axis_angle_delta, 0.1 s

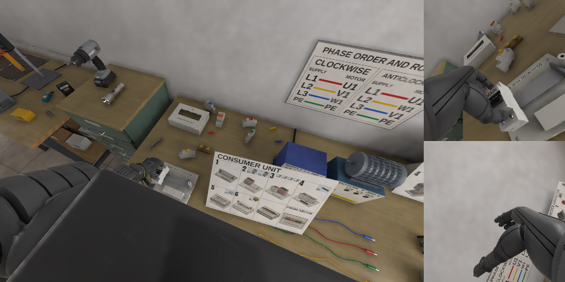R 448 -381 1521, 85 52 8, 53 -84 -15, 81, tips 13 -10 103, 18 89 104, 3 89 105, -11 90 102, -24 88 86. L 263 341 881, 1 1 -100, -100 -3 -1, 27, tips 11 -10 104, 12 -62 105, 5 -38 53, -8 -36 47, -18 -35 43. Base. Head 22 58. Camera 115 25 1546, 49 20 -85, 38 -93 0

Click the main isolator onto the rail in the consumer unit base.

right position: 0.0 0.0 0.0
left position: 0.6 0.0 -0.4; rotation: 0.91 0.40 0.00 0.5; gripper: 1.2; thumb: 0.2 -2.3 -0.4; index: 0.3 2.1 -0.6; middle: 0.0 0.0 0.0; ring: 0.0 0.1 0.0; little: 0.0 0.0 0.0
base: 0.0 0.0 0.0
head: -0.1 0.0
